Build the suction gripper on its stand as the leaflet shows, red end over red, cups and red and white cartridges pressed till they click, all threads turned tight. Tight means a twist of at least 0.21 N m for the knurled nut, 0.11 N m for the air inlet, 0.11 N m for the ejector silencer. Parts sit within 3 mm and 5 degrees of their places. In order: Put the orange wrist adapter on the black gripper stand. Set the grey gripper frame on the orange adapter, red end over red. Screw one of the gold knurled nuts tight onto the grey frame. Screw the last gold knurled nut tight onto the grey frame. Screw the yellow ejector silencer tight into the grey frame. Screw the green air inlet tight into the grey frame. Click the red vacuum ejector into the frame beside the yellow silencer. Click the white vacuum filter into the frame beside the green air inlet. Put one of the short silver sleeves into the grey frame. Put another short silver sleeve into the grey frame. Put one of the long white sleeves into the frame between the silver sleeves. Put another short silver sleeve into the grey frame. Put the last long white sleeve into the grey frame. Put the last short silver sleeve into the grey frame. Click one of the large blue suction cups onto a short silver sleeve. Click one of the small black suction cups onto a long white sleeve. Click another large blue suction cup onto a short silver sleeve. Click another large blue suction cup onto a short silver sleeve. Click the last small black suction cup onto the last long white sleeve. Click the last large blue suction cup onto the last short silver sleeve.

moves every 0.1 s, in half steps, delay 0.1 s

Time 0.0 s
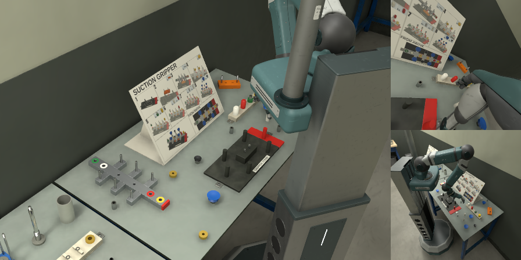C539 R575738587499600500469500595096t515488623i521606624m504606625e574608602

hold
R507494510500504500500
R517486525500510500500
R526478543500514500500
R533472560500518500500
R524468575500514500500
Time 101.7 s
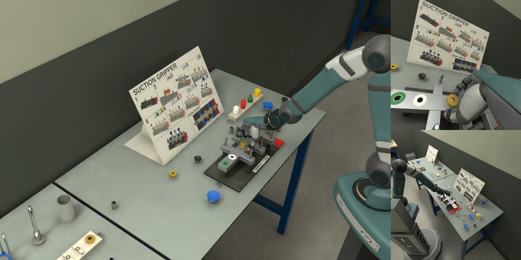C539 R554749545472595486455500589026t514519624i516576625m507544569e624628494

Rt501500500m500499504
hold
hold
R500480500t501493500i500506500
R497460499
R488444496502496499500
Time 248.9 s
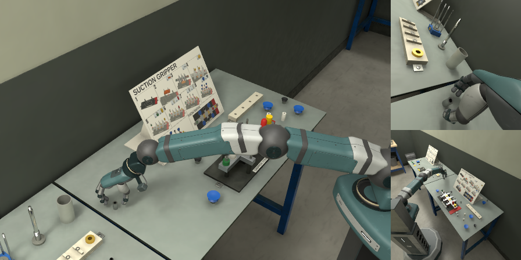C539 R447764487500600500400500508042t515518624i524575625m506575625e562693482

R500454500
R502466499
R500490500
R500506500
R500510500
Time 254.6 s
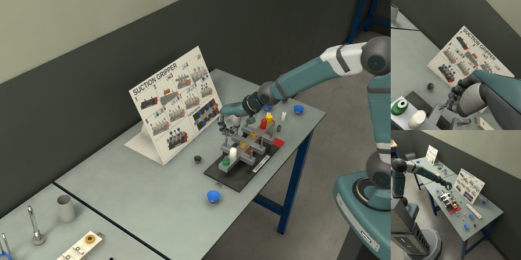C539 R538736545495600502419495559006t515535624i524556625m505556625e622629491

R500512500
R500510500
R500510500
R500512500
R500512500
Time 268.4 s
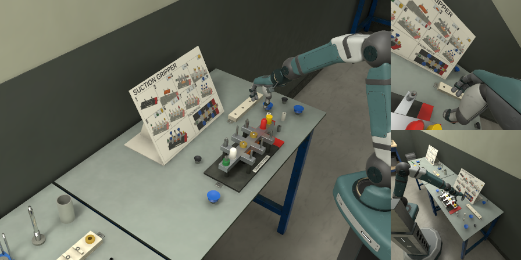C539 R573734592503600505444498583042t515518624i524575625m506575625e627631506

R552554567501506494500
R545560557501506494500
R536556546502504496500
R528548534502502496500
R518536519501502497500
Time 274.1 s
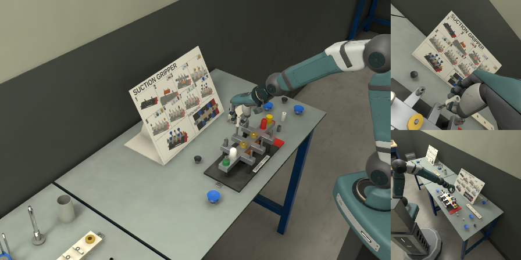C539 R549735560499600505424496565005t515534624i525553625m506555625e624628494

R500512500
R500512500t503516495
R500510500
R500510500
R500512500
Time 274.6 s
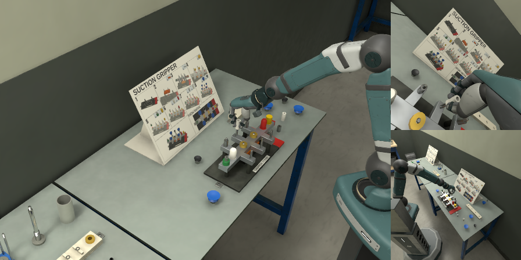C539 R549738560499600505424496565005t516534624i525554625m506555625e623629496

R499512498
R499510498
R500510500
R500512500
R500512500
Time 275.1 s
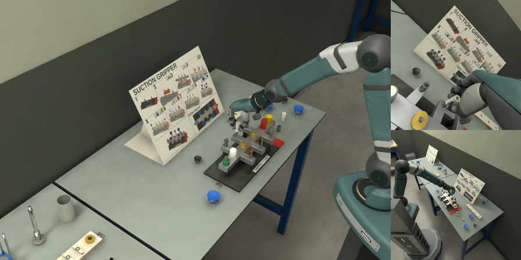C539 R549741560499600505424496565005t516534624i525554625m506555625e621630497

R500512500
R499512498
R499510498
R500510500
R500512500
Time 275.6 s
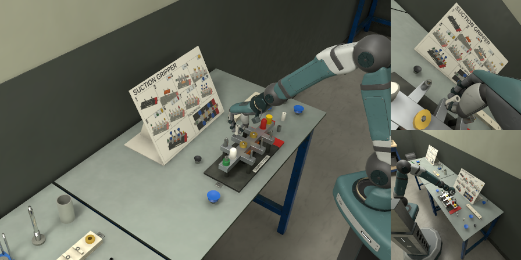C539 R549744560499600505424496565005t516534624i525554625m506555625e620631498

R500512500
R500510500
R499506498
hold
hold
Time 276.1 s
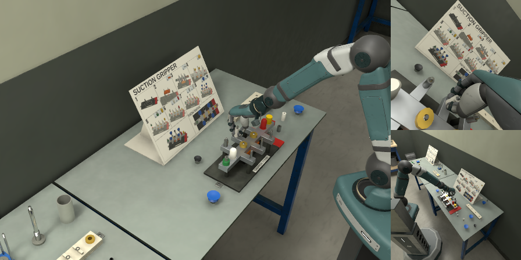C539 R549747560499600505424496565005t516534624i525554625m506555625e618632500

R500500500t501512497i498493498m500495498
Rt500504499i499498499m500498499
Rt500499500i500501500m500501500
Rt500497500i500503500m500503500
Rt500495500i500505500m500505500
Rt500489499i500513499m500514499
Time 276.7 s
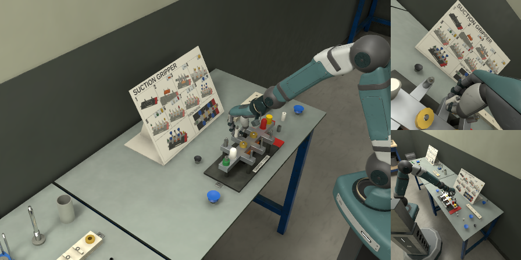C539 R549747560499600505424496565009t516532624i525556626m507557625e618632500

Rt500492500i499513500m500513500
Rt500497500m500508500
Ri499504500
hold
hold
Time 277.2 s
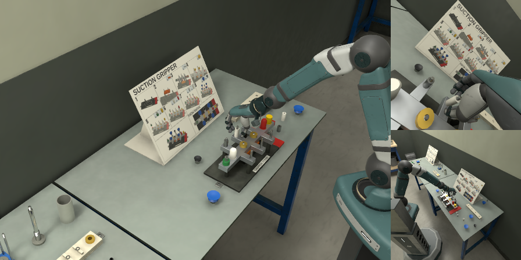C539 R549747560499600505424496565030t516525624i524569625m507569625e618632500

R500498500
hold
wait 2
R500482500t500494500i500506500m500506500
R502460499
R507444503
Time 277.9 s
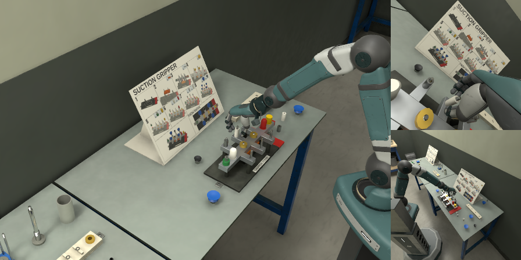C539 R548745560499600505424496565031t516524624i524570625m507570625e619631499

R515438512500504500500
R539446529498512501500
R562460545497518499500t500499500
R573476555497522499500
R577490557497524499500
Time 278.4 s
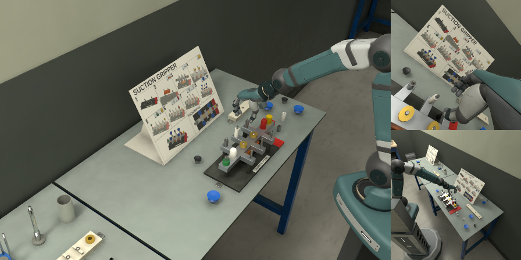C539 R557731565499600504430497571041t515519624i524575625m507575625e628627493

R579504558497524499500
R580514559499522498500
R579524560499522498500
R577534557499522498500
R574542554498522501500
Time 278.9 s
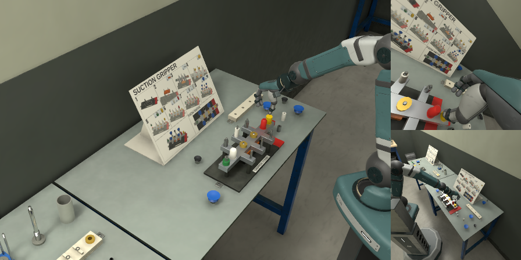C539 R577733580500600502447499585042t515518624i524575625m507575625e632627497

R572550550500520500500
R564558546499516498500
R554562538499514498500
R539560527500510500500
R524554515500506500500
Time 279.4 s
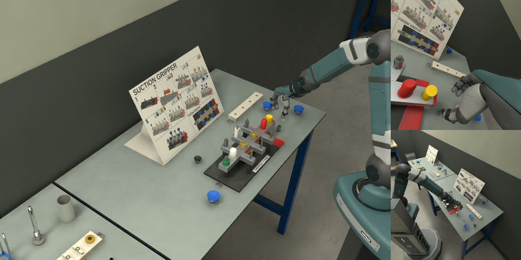C539 R594747592500600500462500593042t515518624i524575625m507575625e631632509

R513542508
R508528504
R503514501
R502504499
hold
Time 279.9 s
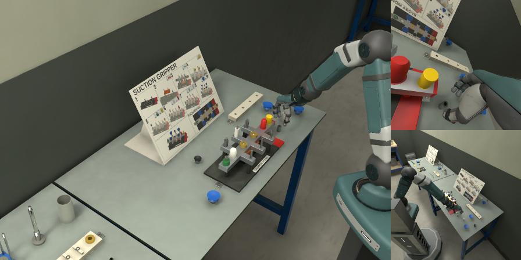C539 R597757594500600500465500594042t515518624i524575625m507575625e630636516

hold
R500512500t500505500i500495500m500495500
R500526500
R498534501t500505500
R498536501t500504500i500495500m500495500
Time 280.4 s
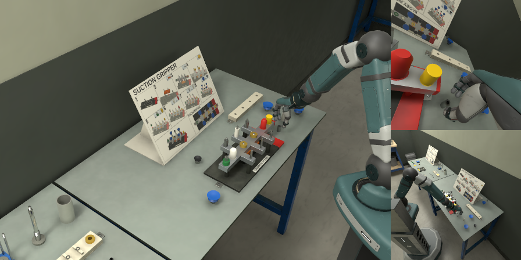C539 R597760594500600500465500594034t515522624i524571625m507571625e629637518

R500532500t500504500m500495500
R500526500t500504500i500495500m500495500
R502518499t500504500i500495500m500495500
R500510500t499504500i500495500m500495500
Rt499504500i500495500m500495500
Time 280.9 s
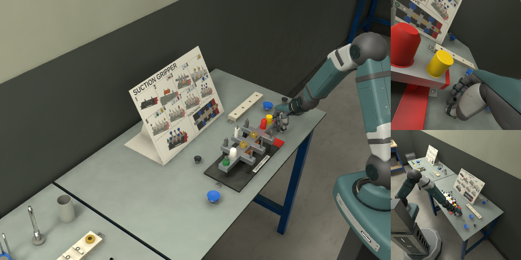C539 R597767594500600500465500594022t516528624i524564625m507564625e627641523

Rt500504500i500495500m500495500
Rt500504500i500495500m500495500
Rt500505500i500495500m500495500
Rt500505500i500495500m500495500
Rt500500499i500495500m500500499
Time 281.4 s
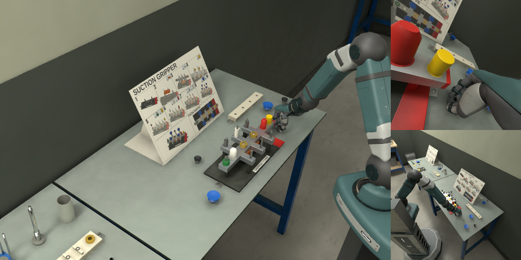C539 R597768595500600500465500594010t515532625i524558626m507558626e627641524

Rt500505499i499498499m500498499
Rt501511497i499496498m499496498
Rt502513496m499495498
Ri499495498
Ri498494498m500494498
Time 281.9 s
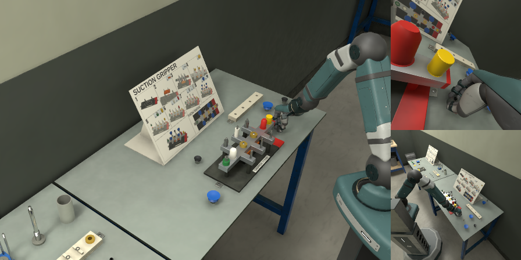C539 R597768595500600500465500594007t515535624i524557626m506556625e627641524

Rt501510497i498493497
hold
hold
R500482500t501512497
R501460497
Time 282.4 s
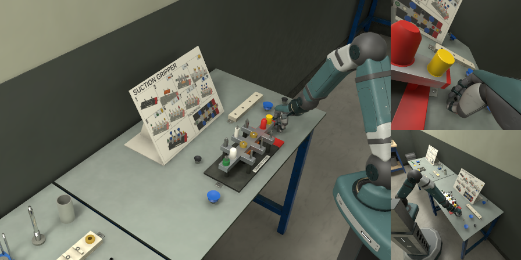C539 R597767594500600500465500594006t515535624i524556625m506556625e627641524

R498440489t502513496i499493498
R493430483501498502500m500494497
R486422471501496502500
R479420458500492500500t501513496i498492497
R476422449500490500500t501514495m499493497
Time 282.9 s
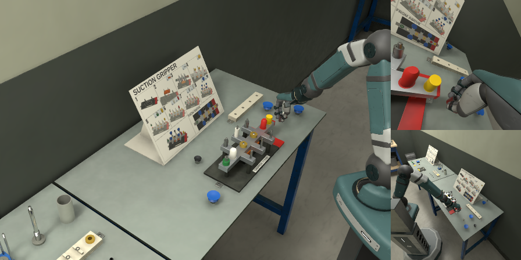C539 R595749590499600501463499593006t515535624i525556625m507556625e631633511

R473428441501490502500t501515495i497491497
R469436432501488502500t502515495m499493496
R466446427501484502500
R463464423501484502500
R462482422501484502500
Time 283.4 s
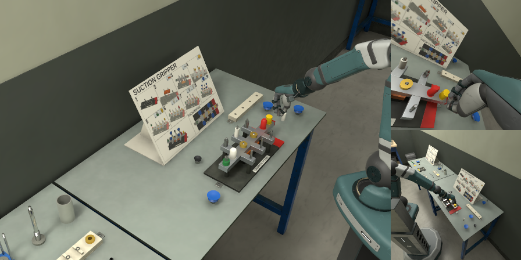C539 R587732572498600503452497588006t515535624i524556626m506556625e638625489

R466502431501484502500
R473518448501488502500
R482524469
R490522485498496501500
R494514494
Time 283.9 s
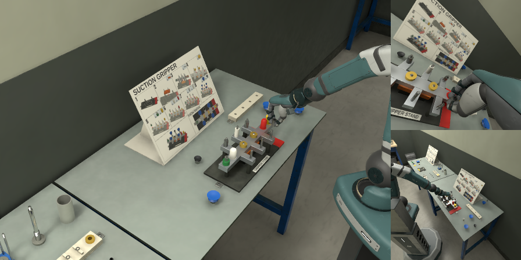C539 R581734559496600504443495582006t515535624i524556626m506556625e640624482

hold
hold
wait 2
R500504500
R500510500
R500512500
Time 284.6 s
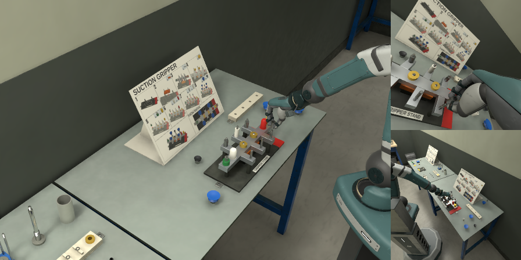C539 R581736559496600504443495582006t515535624i524556626m506556625e639624483

R500512500
R500510500500500500500
R500510500
R500510500
R500512500
